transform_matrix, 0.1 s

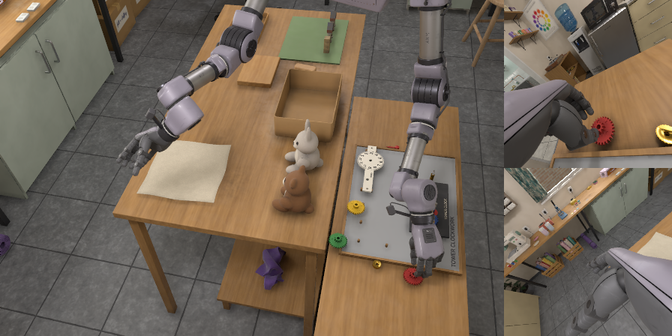R 774 -276 354, 87 -8 -49, -31 -86 -40, 96, tips 15 -12 123, 26 105 124, 5 106 125, -16 106 122, -40 102 103. L 480 477 62, 12 6 -99, -76 -64 -13, 25, tips 15 -27 124, 22 -67 125, 5 -67 125, -11 -40 66, -27 -38 59. Base. Camera 1292 546 1305, -53 -41 -74, -55 83 -6
right matrix: 0.388 -0.310 0.868 0.774 -0.502 -0.861 -0.083 -0.276 0.773 -0.403 -0.490 0.354; gripper: 0.096; thumb: 0.015 -0.012 0.123; index: 0.026 0.105 0.124; middle: 0.005 0.106 0.125; ring: -0.016 0.106 0.122; little: -0.040 0.102 0.103
left matrix: 0.643 -0.757 0.118 0.480 -0.766 -0.640 0.064 0.477 0.027 -0.131 -0.991 0.062; gripper: 0.025; thumb: 0.015 -0.027 0.124; index: 0.022 -0.067 0.125; middle: 0.005 -0.067 0.125; ring: -0.011 -0.040 0.066; little: -0.027 -0.038 0.059
base: 0.000 0.000 0.000

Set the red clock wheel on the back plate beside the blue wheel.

right matrix: 0.389 -0.310 0.867 0.774 -0.502 -0.861 -0.083 -0.276 0.772 -0.403 -0.491 0.354
left matrix: 0.644 -0.764 0.016 0.484 -0.765 -0.644 0.013 0.477 0.000 -0.021 -1.000 0.047; middle: 0.005 -0.066 0.125
